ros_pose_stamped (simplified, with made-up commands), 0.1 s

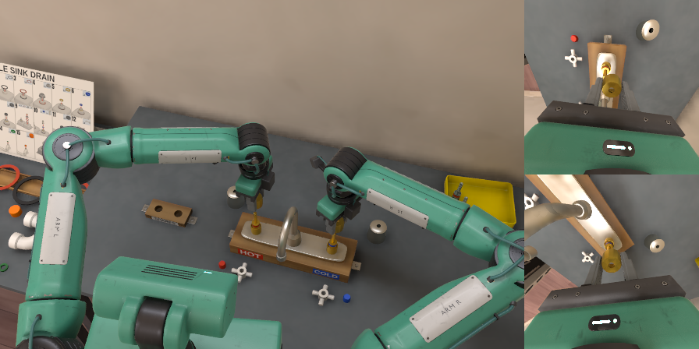R 496 -268 165, 1 1 -100, 76 -64 0, 34. L 548 -70 170, 1 1 -100, 95 -31 1, 34. Base. Camera -222 -188 1260, 61 8 -79, 9 -100 -3
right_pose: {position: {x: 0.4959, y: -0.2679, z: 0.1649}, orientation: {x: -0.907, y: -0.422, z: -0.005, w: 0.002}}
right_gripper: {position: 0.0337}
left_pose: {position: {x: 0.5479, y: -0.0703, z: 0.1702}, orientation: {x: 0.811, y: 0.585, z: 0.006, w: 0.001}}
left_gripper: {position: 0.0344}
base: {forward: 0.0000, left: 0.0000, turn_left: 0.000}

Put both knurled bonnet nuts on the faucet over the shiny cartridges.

right_pose: {position: {x: 0.4889, y: -0.2651, z: 0.1450}, orientation: {x: -0.921, y: -0.389, z: -0.004, w: 0.002}}
right_gripper: {position: 0.0000}
left_pose: {position: {x: 0.5358, y: -0.0687, z: 0.1527}, orientation: {x: 0.733, y: 0.680, z: 0.004, w: -0.003}}
left_gripper: {position: 0.0000}
